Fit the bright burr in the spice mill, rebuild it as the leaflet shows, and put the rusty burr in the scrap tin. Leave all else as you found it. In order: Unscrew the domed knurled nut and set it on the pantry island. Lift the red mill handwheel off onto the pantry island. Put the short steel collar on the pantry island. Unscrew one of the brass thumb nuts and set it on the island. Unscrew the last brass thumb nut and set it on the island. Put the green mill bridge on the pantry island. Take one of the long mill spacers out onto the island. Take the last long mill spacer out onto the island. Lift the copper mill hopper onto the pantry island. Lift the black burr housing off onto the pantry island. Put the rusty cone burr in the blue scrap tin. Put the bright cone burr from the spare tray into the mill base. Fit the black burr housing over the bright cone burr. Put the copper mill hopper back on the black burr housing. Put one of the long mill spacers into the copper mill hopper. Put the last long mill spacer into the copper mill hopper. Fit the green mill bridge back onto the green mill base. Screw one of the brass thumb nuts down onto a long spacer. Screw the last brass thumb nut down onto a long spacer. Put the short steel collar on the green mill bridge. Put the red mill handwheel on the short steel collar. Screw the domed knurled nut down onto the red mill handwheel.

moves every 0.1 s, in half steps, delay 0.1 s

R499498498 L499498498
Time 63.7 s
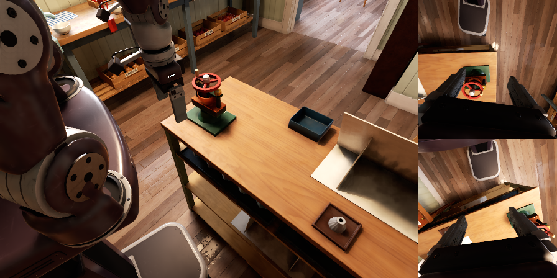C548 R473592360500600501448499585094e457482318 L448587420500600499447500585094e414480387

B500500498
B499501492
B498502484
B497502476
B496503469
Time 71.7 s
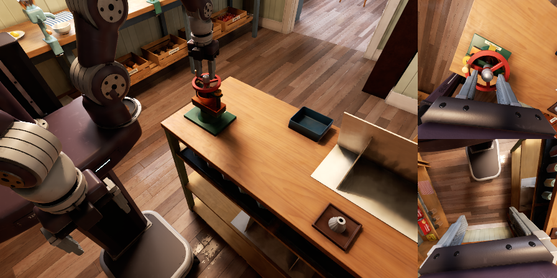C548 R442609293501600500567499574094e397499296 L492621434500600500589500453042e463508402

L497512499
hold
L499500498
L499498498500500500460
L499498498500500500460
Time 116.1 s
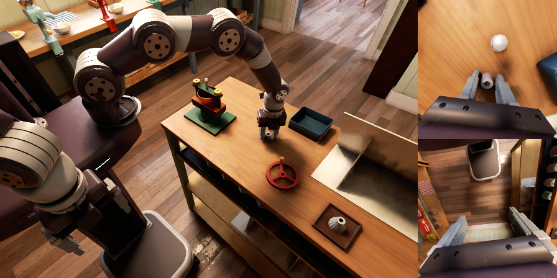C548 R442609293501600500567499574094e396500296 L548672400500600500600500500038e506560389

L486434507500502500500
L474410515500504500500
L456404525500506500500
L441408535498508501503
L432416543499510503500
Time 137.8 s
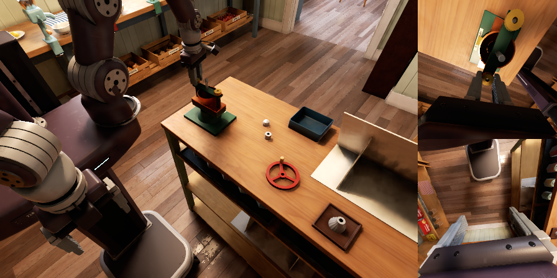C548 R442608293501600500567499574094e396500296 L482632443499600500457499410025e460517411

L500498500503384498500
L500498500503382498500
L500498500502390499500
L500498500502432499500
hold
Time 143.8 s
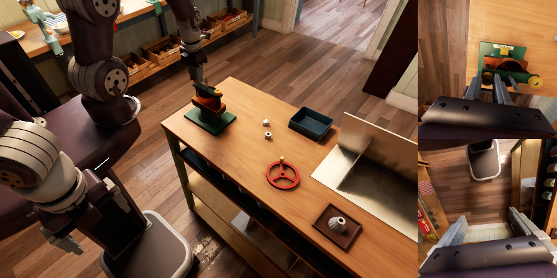C548 R442608294501600500567499574094e396500296 L482630444500600500569500427027e460516410

L499482498
L501462497500508500500
L511442495500540500500
L524432493501576502500
L548452492501600502500
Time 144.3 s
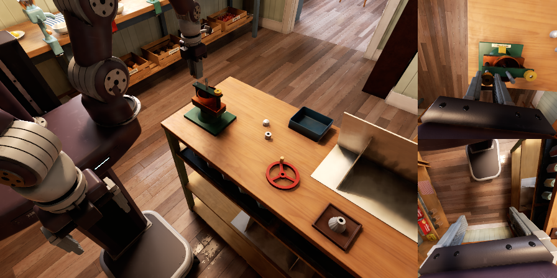C548 R442608294501600500567499574094e396500296 L483623444500600500558500419027e458512406

L571482491498610501500
L588514491498614501500
L595538491500616500500
L594552490502616499500
L590558487501616497500
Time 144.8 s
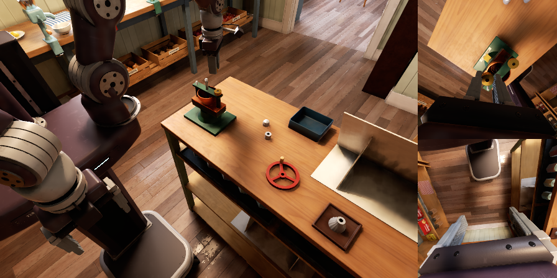C548 R442608294501600500567499574094e396500296 L503621442499600500461500408027e468516405

L585564486499616498500
L583568488500616500500
L583570490502616499500
L583572490501616497500
L580574490501616497500
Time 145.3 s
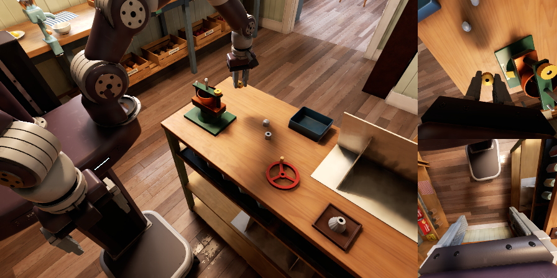C548 R442608293501600500567499574094e396500296 L527639439499600501400499494027e486534408

L574576491502614499500
L568582493502606499500
L558586493502592499500
L535578495501556497500
L515562497
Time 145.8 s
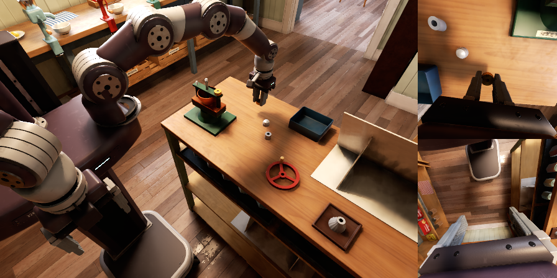C548 R442609293501600500567499574094e396500296 L546661437499600500442499581027e499562409

L502540499
L497522499
L497508499502500499500
hold
hold
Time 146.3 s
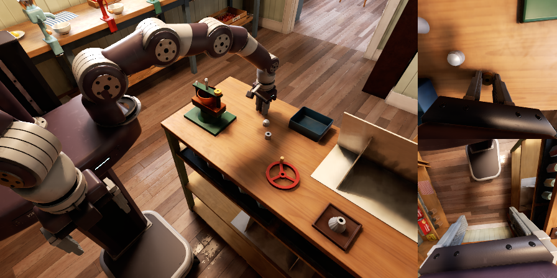C548 R442609293501600500567499574094e396500296 L549671437500600501449500586027e500572408

L497500499500500500515
L497496499500500500513
L497480499
L496458498500506500500
L491430497500530500500
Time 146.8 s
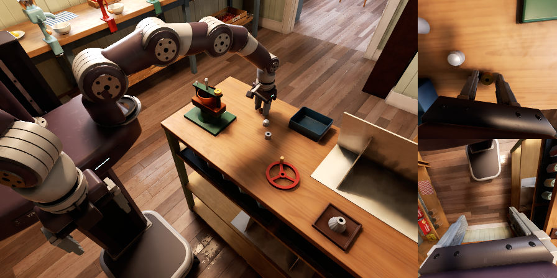C548 R442609293501600500567499574094e396500296 L549670437500600501449499586040e500571408

L482408495500560500500
L467398491501588502500
L452402486501606504500
L438412484501614504500
L426422480501616504500
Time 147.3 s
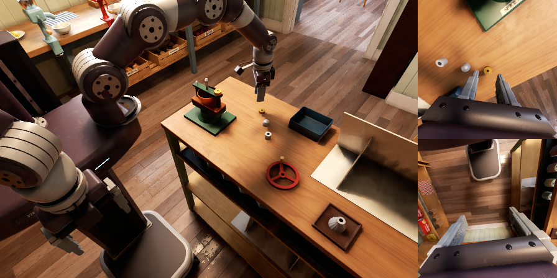C548 R442609293501600500567500574094e396500296 L542647435501600501510499600040e495546406

L417432476501616504500
L410438476499616506500
L407446476499616506500
L406454474501616504500
L408468475501616504500
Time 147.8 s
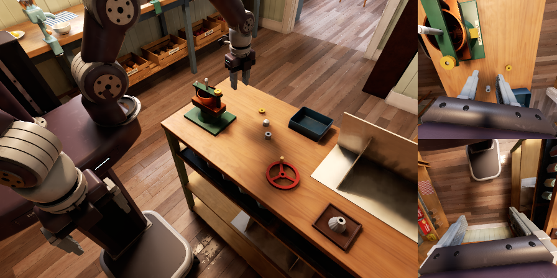C548 R442609293501600500567500574094e396500296 L520629429501600501593499536040e479522401

L417482476499612503500
L441502484498598504500
L470518491501576504500
L491514497499542503500
L496504498
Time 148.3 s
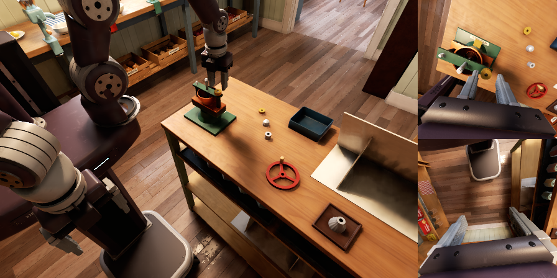C548 R442608293501600500567499574094e396500296 L503627424500600501583500445040e469514398

hold
hold
hold
hold
Re493508500 L497510499e500512500
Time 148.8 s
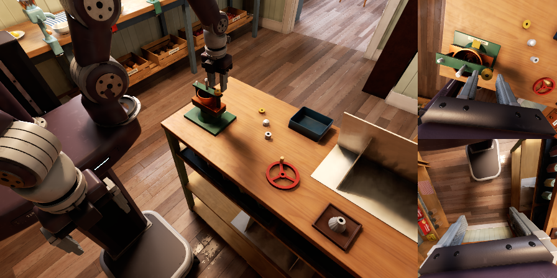C548 R442609293501600500567499574094e396500296 L502627424500600500580500440040e470514398

L496520498
L496520498
L497516499
L499510498
L499502498
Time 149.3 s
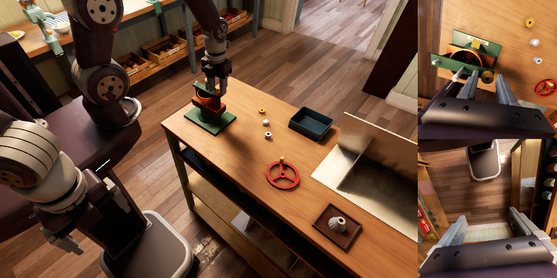C548 R442608293501600500567499574094e395501296 L502632424499600500580500440040e471518399

hold
L497498499502500499460
hold
hold
hold
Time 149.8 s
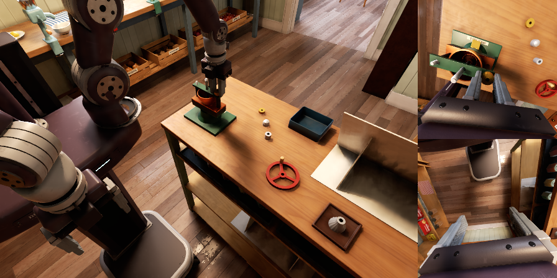C548 R442609293501600500567499574094e395501296 L502633424500600500580500440027e471518399

hold
hold
L499498498499450498500
L499498498499400498500
L499498498499386498500
L497498499499386498500
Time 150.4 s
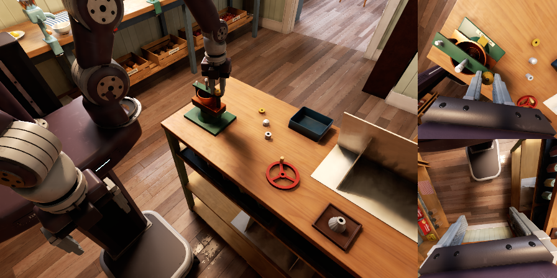C548 R442609293501600500567499574094e395501296 L502633424500600500599500484027e471518399

L497498499499382498500
L497498499501384497500
L497498499501384497500
L497498499501384497500
L497498499501384497500
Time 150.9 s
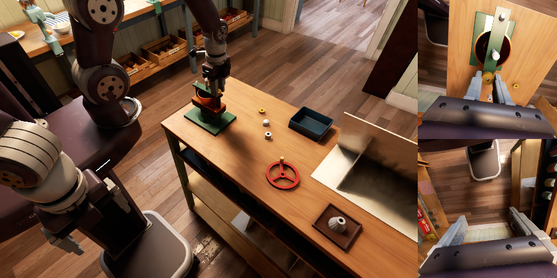C548 R442609293501600500567499574094e395501296 L502632424500600500558500582027e471518399

L497498499501382497500
L497498499499384498500
L497498499499384498500
L497498499499384498500
L497498499499384498500
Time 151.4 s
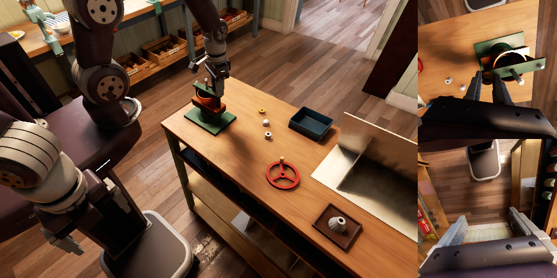C548 R442609293501600500567499574094e395501296 L502632424500600500442500582027e471518399

L497498499499384498500
L499498498499384498500
L499498498499384498500
L499498498501384497500
L499498498501384497500
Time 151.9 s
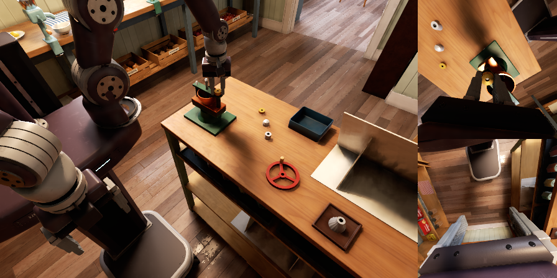C548 R442608293501600500567499574094e395501296 L502632424499600500400499496027e471518399

L499498498501384497500
L499498498501384497500
L499498498499384496500
L499498498501384497500
L499498498502384499500
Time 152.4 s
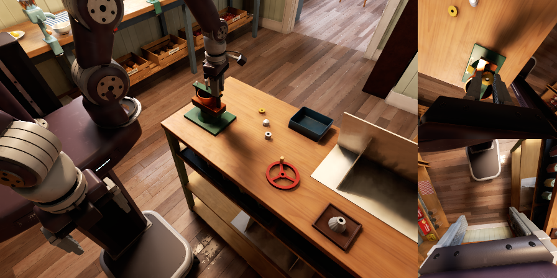C548 R442608294501600500567499574094e395501296 L502632424500600499460499408027e471518399

L499498498502384499500
L499498498502392499500
L499498498502432499500
L499498498502478499500
hold
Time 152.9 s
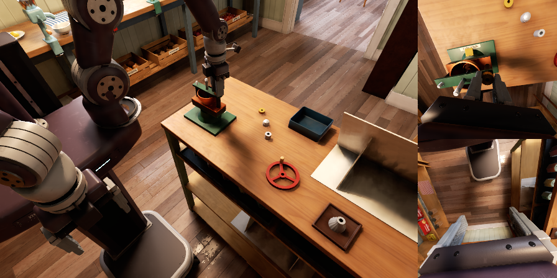C548 R442608293501600500567499574094e395501296 L502632424500600500543500410027e471518399

hold
L499498498502550499515
L499498498502600499511
L497498499501616502500
L497498499501618502500
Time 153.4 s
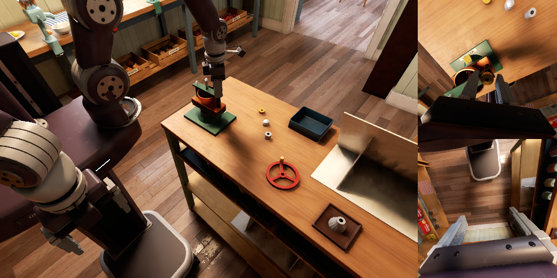C548 R442608293501600500567499574094e395501296 L502632424500600500496500400038e470518399

L499498498500618500500
L499498498500616500500
L497498499501616502500
L497498499501616502500
L499498498500616500500
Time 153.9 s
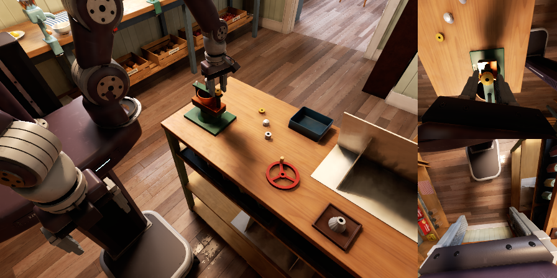C548 R442608293501600500567499574094e395501296 L502632424500600500408500460038e471518399

L499498498500616500500
L497498499501616502500
L497498499501618502500
L499498498501616502500
L499498498501616502500
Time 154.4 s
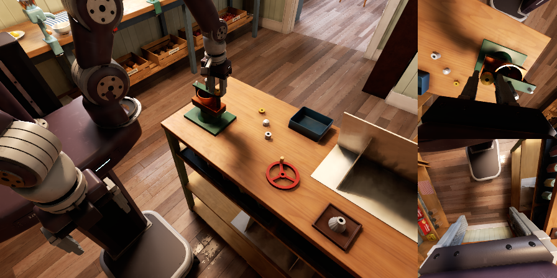C548 R442608293501600500567499574094e395501296 L502632424500600501432500573038e471518399

L499498498500616500500
L497498499500618500500
L497498499501618502500
L499498498501616502500
L499498498501616502500
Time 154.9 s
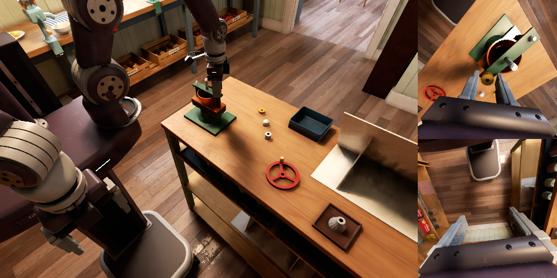C548 R442608293501600500567499574094e395501296 L502632424500600500526500597038e471518399

L497498499501616502500
L497498499501616502500
L499498498500616500500
L499498498500618500500
L497498499500602500462
